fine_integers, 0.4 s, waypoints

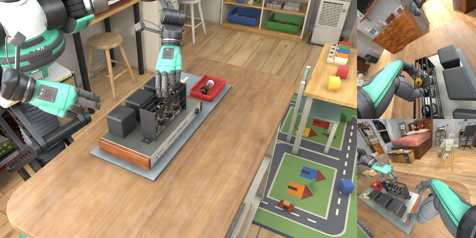R 452 -100 270, -20 68 -70, 96 29 0, 65, tips 15 7 124, 24 87 125, 6 87 125, -10 40 66, -22 39 60. L 511 165 191, -1 1 -100, -49 87 1, 32, tips 15 -22 124, 24 -70 126, 6 -69 125, -10 -41 60, -22 -40 54. Base. Camera 1071 -517 738, -47 64 -60, 81 59 0
45177,-9961,26987,-14521,-19629,-6096,6544,1509,651,12421,2372,8699,12549,588,8690,12522,-990,4048,6611,-2173,3928,5986,51142,16464,19094,7864,-30371,-131,3223,1480,-2235,12445,2374,-6980,12555,634,-6936,12513,-990,-4124,6014,-2170,-4012,5420,0,0,0

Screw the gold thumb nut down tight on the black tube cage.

45222,-10007,26970,-14525,-19630,-6104,6590,1503,667,12423,2365,8801,12545,585,8706,12524,-991,4050,6624,-2157,3929,5991,51182,16395,19092,18643,-25242,-149,3231,1501,-2235,12429,2351,-7085,12543,631,-6959,12507,-990,-4124,6414,-2160,-3951,5780,18,-7,0
